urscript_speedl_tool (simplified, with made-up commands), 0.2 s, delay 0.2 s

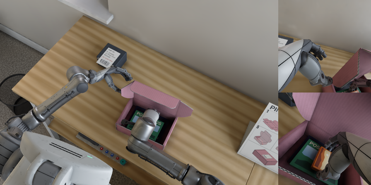R 69 1274 562, -7 100 3, 45 0 89, 69, tips 11 7 134, 25 92 135, 6 93 134, -12 94 132. L -33 1189 725, 78 50 -38, -44 0 -90, 64, tips 12 -11 134, 25 -91 136, 7 -91 135, -11 -92 131. Base. Camera 1323, 2 87 50, 100 -3 0

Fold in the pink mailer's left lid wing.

right: speedl(in_tool([0.002, 0.002, 0.037, 0.00, 0.00, 0.00]), a=5)
right: rq_move(121)
right: set_thumb([0.000, 0.000, 0.000])
right: set_index([0.000, 0.000, 0.000])
right: set_middle([0.000, 0.000, 0.000])
right: set_ring([0.000, 0.000, 0.000])
left: speedl(in_tool([0.000, 0.000, 0.000, 0.00, 0.00, 0.00]), a=5)
left: rq_move(97)
left: set_thumb([0.000, 0.000, 0.000])
left: set_index([0.000, 0.000, 0.000])
left: set_middle([0.000, 0.000, 0.000])
left: set_ring([0.000, 0.000, 0.000])
set_base([0.000, 0.000, 0.00])
